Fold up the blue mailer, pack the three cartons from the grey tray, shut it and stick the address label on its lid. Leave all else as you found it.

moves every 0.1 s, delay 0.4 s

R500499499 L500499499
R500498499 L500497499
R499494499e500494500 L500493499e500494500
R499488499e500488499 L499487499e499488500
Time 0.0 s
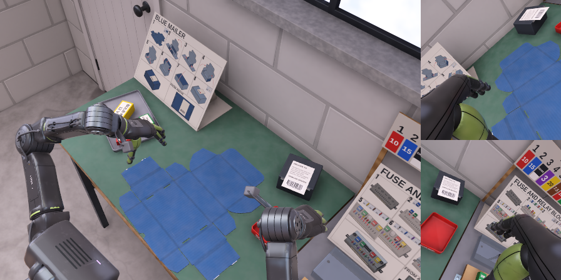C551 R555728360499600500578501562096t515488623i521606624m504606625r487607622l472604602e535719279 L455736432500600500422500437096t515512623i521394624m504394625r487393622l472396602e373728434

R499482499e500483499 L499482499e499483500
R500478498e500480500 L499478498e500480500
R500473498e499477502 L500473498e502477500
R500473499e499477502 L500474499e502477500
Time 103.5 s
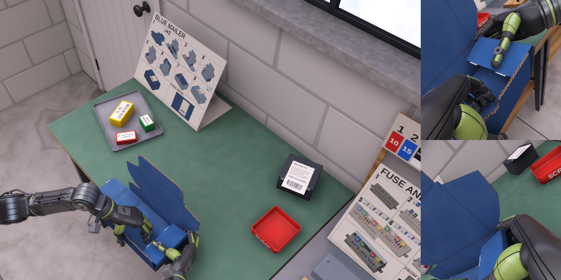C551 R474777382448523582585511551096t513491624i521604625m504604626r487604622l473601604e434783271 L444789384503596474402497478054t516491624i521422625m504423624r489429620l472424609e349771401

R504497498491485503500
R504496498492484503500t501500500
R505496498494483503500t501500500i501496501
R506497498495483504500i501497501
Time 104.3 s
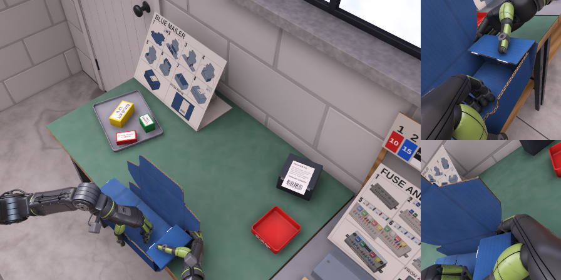C551 R476776380425529560566524571096t515490624i520599626m504604626r487604622l473601604e451777274 L444789384503596474402497478053t515491624i521422625m504423624r489429620l472424609e349771401

R507500499501483500500i501502499
R507500499501483499500i501503499
R506500499502483497500
R506501499503485494500
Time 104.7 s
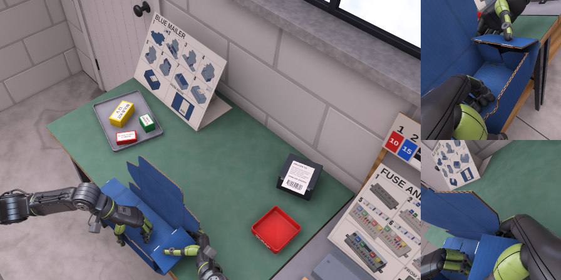C551 R478776378411527537544530585096t515490624i521600626m504604626r487604622l472601604e461770281 L444789384503596474402497478053t515491624i521422625m504423624r489430620l472424609e349771401

R505502500504486492500m500499500
R505502500506486491500
R504502500506486490500i499498501
R503502500506487489500
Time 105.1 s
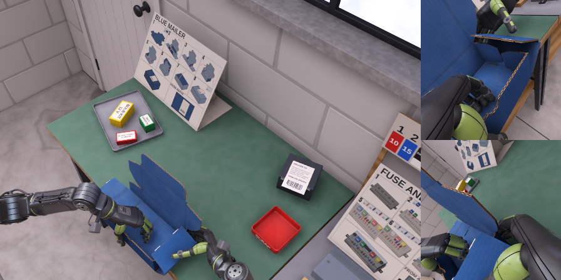C551 R481776377405528515522526594096t515490624i522604625m504605625r487604622l472601604e469761292 L444789384502596474402496478053t516491624i521422625m504423624r489430620l472424609e349771401

R503503500507489488500i498496501
R502504501508491488500
R499505499510497489500i499496501
R496505497510503492500i500498501
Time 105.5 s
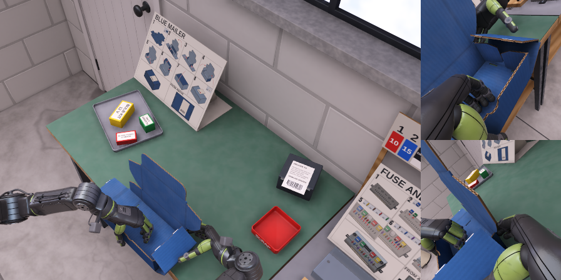C551 R483777376408540498505516599096t515490624i522606624m504604625r487604622l472601604e473752301 L444789384502596474402496478053t516491624i521422625m504423624r489430620l472424609e349771401

R494503496506507500500
R494499497500510507500
R493498498497512510500
R493498499497513511500i501498501
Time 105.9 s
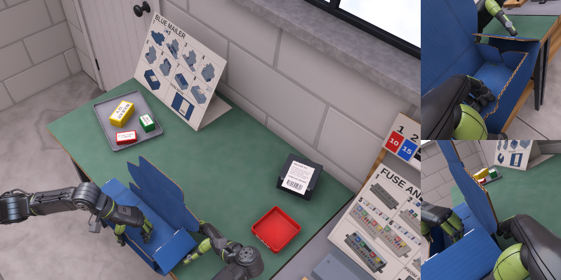C551 R484780376416555497498502600096t515490624i520602625m504604625r487604622l472601604e474749304 L444789384502596473402497478053t516491624i521422625m504423624r489430620l472424609e349771401

R492498499498513510500
R492497498498513509500
R491497498498514509500
R490497499499515508500i502499501
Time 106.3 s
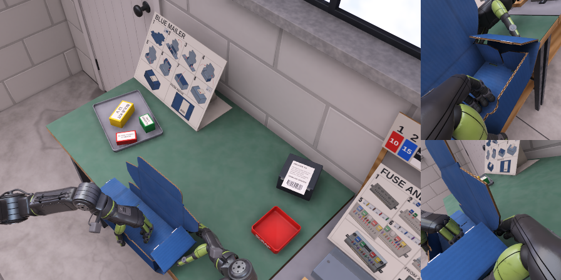C551 R482780376413549509511502599096t515490624i520603625m504604625r487604622l472601604e470758295 L444789384502596474402496478053t516491624i521422625m504423624r489430620l472424609e349771401

R490497499499515506500
R490497499498514505500
R494497500497510505500
R497496502496505505500
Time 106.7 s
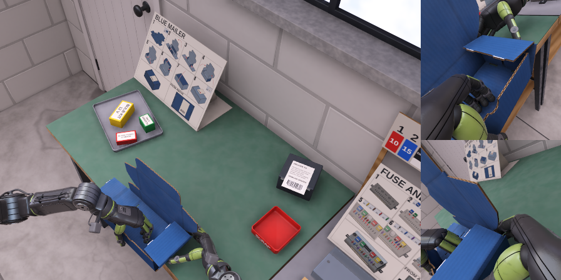C551 R479779376411538525530508595096t515490624i520603625m504604625r487604622l472601604e465766287 L444789384503596474402497478053t516491624i521422625m504423624r489430620l472424609e349771401

R498497502496503504500t502500500
R497497502498503502500m501498500r500499500e501500495
Rt502500500
R498499501500501500500t502501500
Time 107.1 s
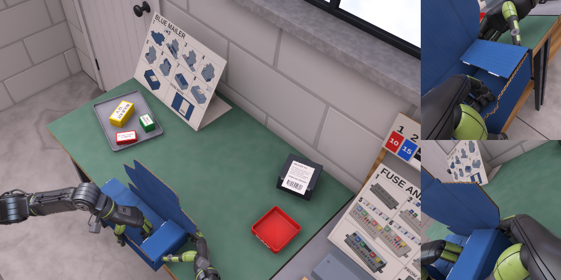C551 R477778376414532541547514587096t514490624i522604625m504605625r487605622l472601604e458772279 L444789384503596474402497478053t516491624i521422625m504423624r489430620l472424609e349771401

Rr500498500
Ri499498500m500498500
Rt501502500
R499499500499501501500i499499500m500497500
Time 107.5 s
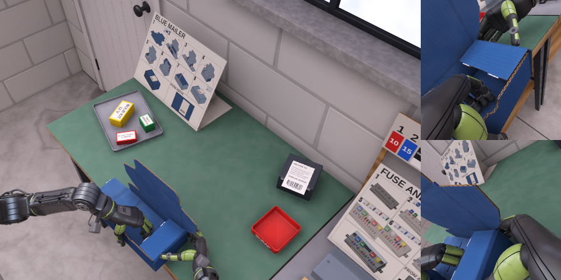C551 R476777376415530543550519585096t515489623i522603625m504605625r487605621l472601604e459772278 L444789384503596474402497478053t516491624i521422625m504423624r489430620l472424609e349771401

R500500500499502501500t501503500
R500502500500502499500t501505501i499499501r501498501
R499504500501501498500t500504501m500498501
Rt499504501i500500501m500498501r500498501
Ri500499500 L498507501498499502500
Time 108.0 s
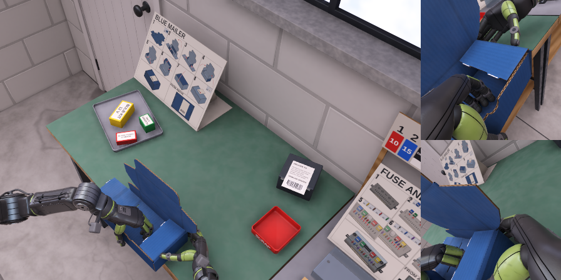C551 R476777376415530544550520584096t516490623i521602625m504604625r487605621l472601604e458772277 L444789384502596474402497478053t516491624i521422625m504423624r489430620l472424609e349771401

Rt496504501 L498499502500499498500
Rr499498500 L499489504502499493500
Rt496502500r499500500 L499481504502498489500m500499501
Ri500504499m500501500r500501500 L498479502501496486500t500508500i500487500m500488500r500484500l500483499
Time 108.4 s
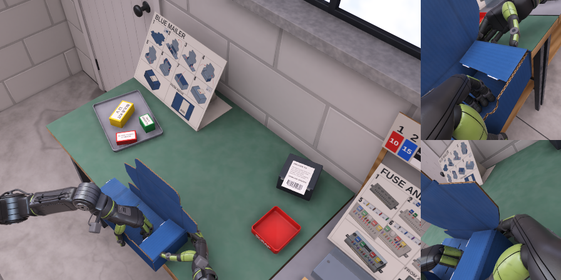C551 R476778376416531545552518584096t519491623i521604625m505604625r488604622l472601604e458773277 L444789384502596474402497478053t516490624i521422625m504423624r489430620l472424609e349771401

Rt499499500 L498481501501495485500t500510500i500486500m500487500l500482499
Rt500498500i501504499 L499484500501494485500t500511500r500484500
Rt501500500i501502499 L499485498502494486500t500507500m500496500
Rt502502501 L500486496502494486500
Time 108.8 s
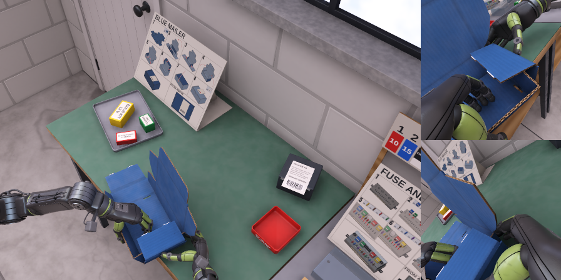C551 R477778377416531545552519584092t515494624i521600626m504602626r487602622l472601604e458773277 L445786385510597476403504477054t515490624i521422625m504421625r488426622l472424609e346772401

L504489492501495489500
Rt502502500 L509493488500496492500t501498500
L514496485499497496500t501497500
L516499485499497500500t501496501
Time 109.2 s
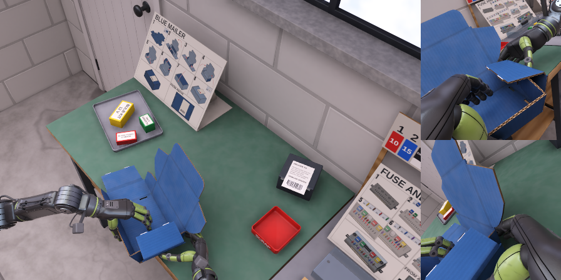C551 R476778377416531545552519583096t514492623i521604625m504603626r488604622l472601604e457773276 L445778386535592480409528469079t515502624i521408625m504408625r488409622l472407608e338775397

Rt501500500 L514504490497498505500t501495501
Ri500503499 L510508495495499510500t501494501
Ri500504499 L507510498494500513500t501493501
L506510498494500514500t501493501
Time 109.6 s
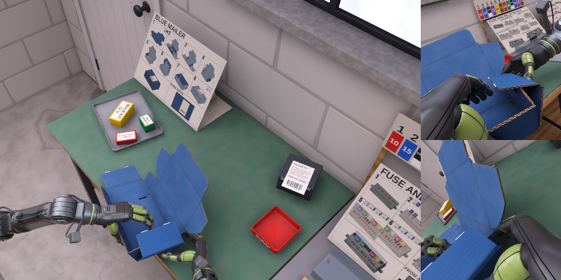C551 R476778377416531545552519583093t515494624i521602625m504603626r488604622l472601604e458773277 L450775381547587483415539463081t515504624i521408625m504408625r488408622l473407608e339779389

L506510497494500514500t501494501e523490511
Ri500499500 L505510496495500513500e520488515
Rt502500500i500498500 L505511495496500510500t500497500e516490511
R498499500t503500500i500497501 L506511492496501508500e514492507
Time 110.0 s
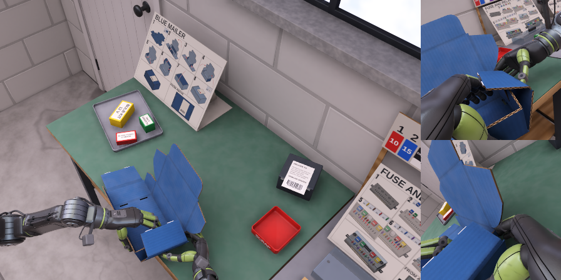C551 R477778377416531545552518583094t515494624i521603625m504603626r488604622l472601604e458773277 L454777378538590480413528460079t515502624i521408625m504408625r488408622l473407608e349779388

Ri500496501 L505507492498501505500e511493507
Ri500496502m499500500 L504504494499500503500t500499500e507494507
Rt504500500i500495502 L503502496t500501500e505495506
Ri500495502 L502501497e504496505
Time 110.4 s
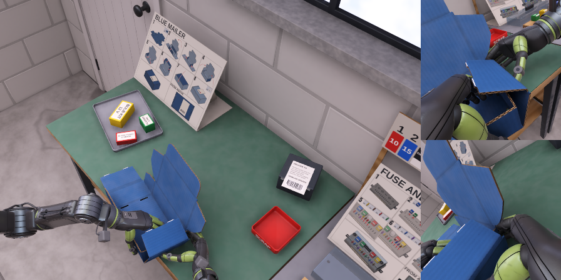C551 R477778377416531545552518584096t514494624i521607623m504603626r488604622l472601604e458773277 L456783376520594471409506458073t516496625i521408625m504408625r488408622l473407608e358775392

Ri500494502
Lt500501500
R499499500t504500501i500495502
Rt504501501i500495502
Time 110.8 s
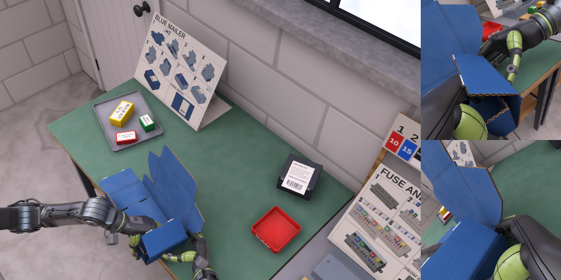C551 R477778376416531545552518584096t515494623i521606624m504604626r488604622l472601604e458773277 L459785373515594469409500458073t515496625i521408625m504408625r488408622l473407608e361773395

L499499500
hold
Rt502501500
R497498500
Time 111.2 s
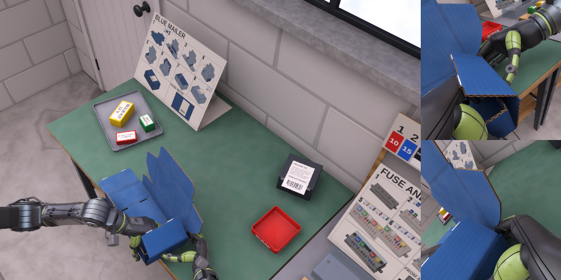C551 R477778376416531545552518584096t515493623i521605625m503604626r488604622l472601604e458773277 L459785373515594469409500458075t515498624i521408625m504408625r488408622l473407608e361772395

R496497500i499497501 L500500500
R495497500 L500501501t500499500i500499500
R495498500t502501500
hold
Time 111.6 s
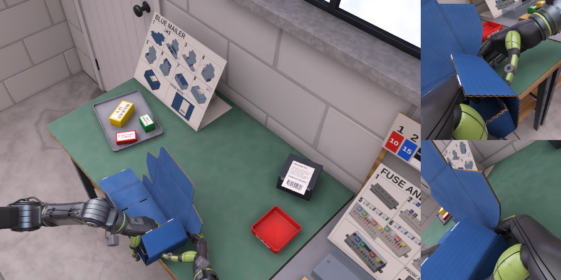C551 R477779376416531545552518584095t516493624i521603625m503604626r488604622l472601604e458773277 L459785373515594469409500458076t515499624i521408625m504408625r488408622l473407608e361772395

hold
hold
Ri500497501
hold
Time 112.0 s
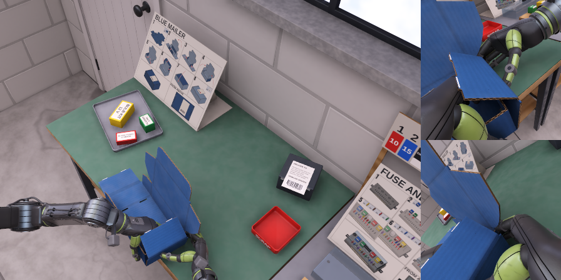C551 R476778376416531545552518583095t516493624i521603625m503604626r488604622l472601604e457773276 L459786373515594469409500458076t515499624i521408625m504408625r488408622l473407608e361772395

Li501499500
Ri501497501
hold
Li501498500
hold
Rt502500500
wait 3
Ri499497501
hold
Lt499498501
Rt502501500
hold
Ri500497501 Lt500499500
hold
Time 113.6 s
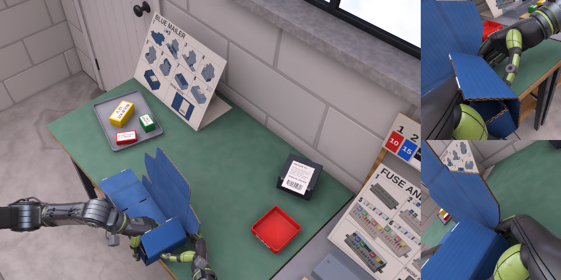C551 R476778376416531545552518583095t516493623i521603625m503604626r488604622l472601604e457773276 L459786373515594469409500458076t515499624i521408625m504408625r488408622l473407608e361772395

Rt502501501
Lt501499500
Li502499500
Rt502501500
hold
Ri501497501 L500501499
L500504499t501500500i501498500
L499506499t501500500
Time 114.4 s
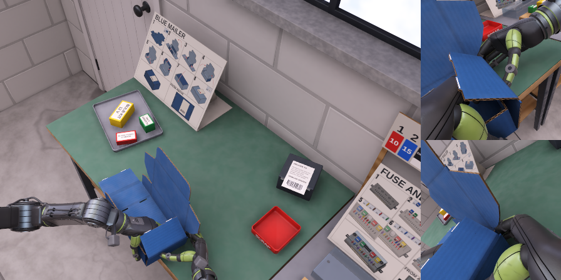C551 R476778376416531545552518583095t516494624i521603625m503604626r488604622l472601604e457773276 L459786373515594469409500458075t515498625i521408626m504408625r488408622l473407608e361772395

R497498500t502502501i500495501m501498500r500498500l499500500 L499507499t499500500
R497498500500501500500i500494501 L499507500
R496498500501501499500t502503502i500497501l500499501 L499508500
R496498500502502499500t501502502i501494501m500496500r500497500 L499506500i501500500r499501500
R496498500502502499500t501504502i501496501m500499500r500499500l500498501 L499505499
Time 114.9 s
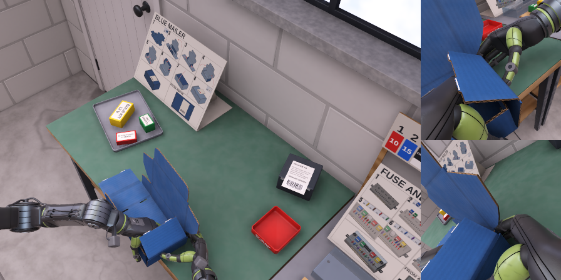C551 R476778376416531545552518583095t515494623i521603625m503604626r488604622l472601604e457773276 L459787373515594470409501458076t516499624i521407626m504408625r488408622l473407608e360773395

R496499501502502499500t500509501i500494501m500498500r500495500
R496499501502502498500m500499500 Lt499498500
R496499500502502498500t499507500
R496499500502502499500r500499500 Lr498502501
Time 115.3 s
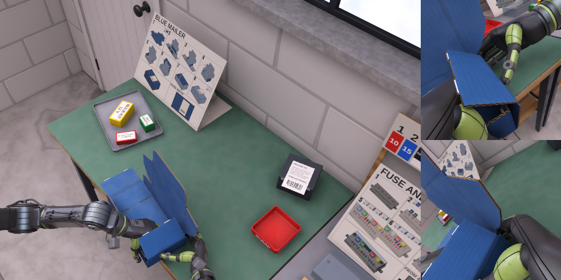C551 R476778376418531547554517582093t515495625i520603625m504603625r488602622l472600605e456774275 L459789374516594470409502458077t515499624i521407626m504408625r488407621l473407608e359773394

R496499500
hold
R497498500500500499500 Lr497502501
hold
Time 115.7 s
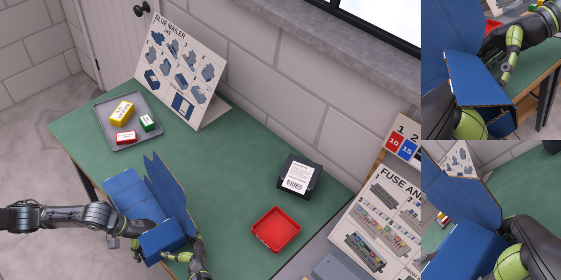C551 R475778376420532551557514581088t515499625i520602625m504602625r488599622l472598606e454775274 L459789373516594470409502458076t515499624i521408626m504408625r489407621l473407608e359773394

hold
Ri501495502r500499500 Li501499499
R498498500500500501500
Lr497502501
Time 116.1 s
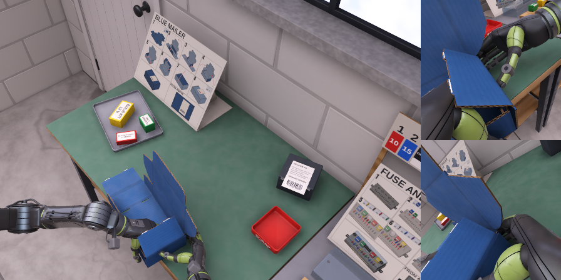C551 R475778376421532552558514580087t515500625i520602625m504602625r487599622l472598606e454775273 L459789374516594470409502458076t515499624i521408626m504408625r488407621l473407608e359773394

R498498500500500501500 Lt500498501i502499500
R498498500499500501500
R498497499499500501500
R498497499500500501500
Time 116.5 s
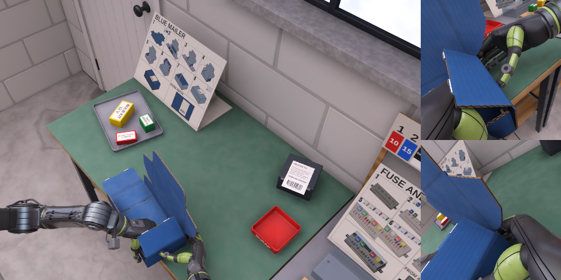C551 R475778376420531552558514580087t514500625i520603625m504602625r487600621l472598606e454775273 L459789373516594470409502458076t515499624i521408625m504408625r488407621l473407608e359773394

R499497499500499502500 L499505500t501497500r497503501
R499497500499499502500
R499497500499499502500 Li502499501
R499497499
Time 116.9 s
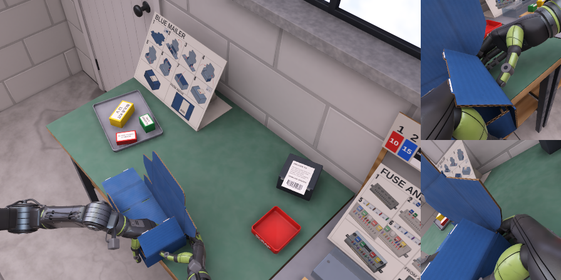C551 R475778376420531552558516580087t513500625i520603625m504602625r487600621l472598606e454775273 L459789373516594470409503458076t515499625i521408625m504408625r488407622l473407608e359773394

R499497499499499502500t502503500i501494501m500498500l500499501 Lr497503500
R500497500
R500497500499499502500
R499497500499499502500t502504501i500494501m500497501l500499500
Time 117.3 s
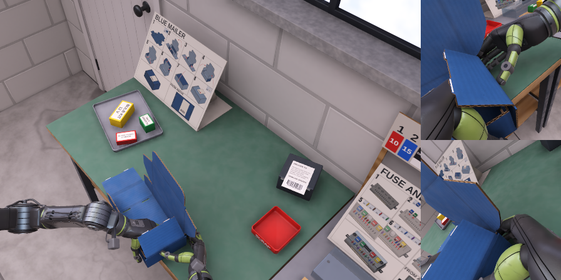C551 R476777376419529551557519580086t513501625i520602625m504603625r487600621l472598606e455775274 L459789373516594470409503458075t515498624i521409625m504408625r488407622l473407608e359773394

R499497500499499502500i500494501
R500496500498500503500i500494501m500496500 Lt499499500i502497499
R500496500497500504500t501503500
R500497501497500505500
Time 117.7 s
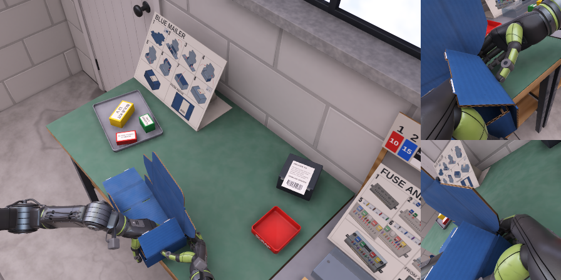C551 R476777376417527549555522580084t514502625i521601625m504602625r487600621l473595607e456774274 L459789373516594470409503458074t515498624i521409626m504408625r487408621l473407608e359773394

R500497501497500506500
R500496501497500506500t501502500i500495501l499503499 Lr498502501
R500497501497500505500t501503500 Lt500499501
R499497501497502505500
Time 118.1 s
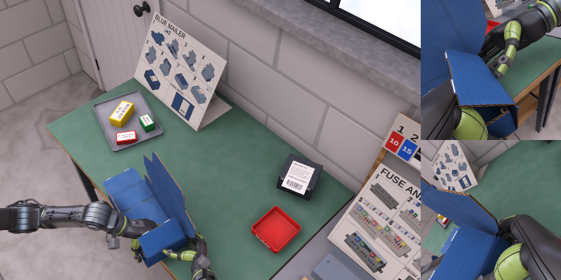C551 R477776376416525548554527580080t514504625i520599625m504600625r487600621l473592608e457773275 L459789373516594470409503458075t515498624i521408625m504408625r487408621l473407608e359773394

R499496502497505505500i500496500m500497500 Lr498502502
R497497502497506502500l500499500 Lt500498500i500498500
R495499501499507498500t500502500i500497500m500497500
R494500500501505495500t500503500i500496500m500497500
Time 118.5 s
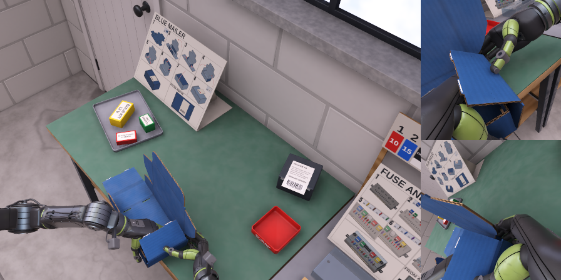C551 R477775377415520548552535578077t515506625i520597626m504600625r487600621l473594607e459772277 L459789373516594470409503458076t515499624i522408625m504408625r487408621l473407608e360773394

R494501499503502493500l500499501
R494502499m500497500 Li499500500r498502500
R495502500501500497500t496503499i500496500m500496500
Rt495503499l500499500 Li500501500r498501500
